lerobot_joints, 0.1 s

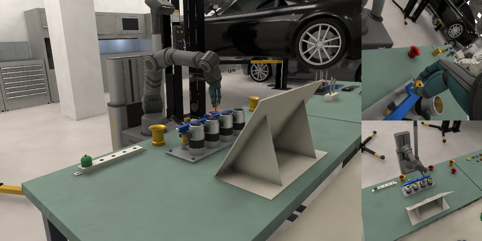R joints 36 26 39 74 19 97 -108, 447 29 144, 0 0 -100, -34 94 0, 16, tips 12 23 104, 17 50 105, 3 53 105. Torso joints 430. Base. Camera 1188 -921 419, -68 68 -28, 71 70 -4
{"j1.pos": 36.1, "j2.pos": 25.6, "j3.pos": 38.7, "j4.pos": 74.4, "j5.pos": 19.2, "j6.pos": 97.4, "j7.pos": -107.8, "grip.pos": 20, "thumb_x.pos": 11.8, "thumb_y.pos": 22.9, "thumb_z.pos": 104.3, "index_x.pos": 16.8, "index_y.pos": 50.3, "index_z.pos": 105.0, "middle_x.pos": 3.2, "middle_y.pos": 53.1, "middle_z.pos": 105.1, "t1.pos": 429.9, "forward.pos": 0.0, "left.pos": 0.0, "turn_left.pos": 0.0}

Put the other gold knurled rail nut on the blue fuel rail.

{"j1.pos": 36.1, "j2.pos": 25.5, "j3.pos": 38.7, "j4.pos": 74.8, "j5.pos": 19.3, "j6.pos": 97.1, "j7.pos": -107.9, "grip.pos": 2, "thumb_x.pos": 13.3, "thumb_y.pos": 36.1, "thumb_z.pos": 100.4, "index_x.pos": 17.1, "index_y.pos": 41.1, "index_z.pos": 101.9, "middle_x.pos": 3.4, "middle_y.pos": 49.9, "middle_z.pos": 104.0, "t1.pos": 429.9, "forward.pos": 0.1, "left.pos": 0.0, "turn_left.pos": 0.0}
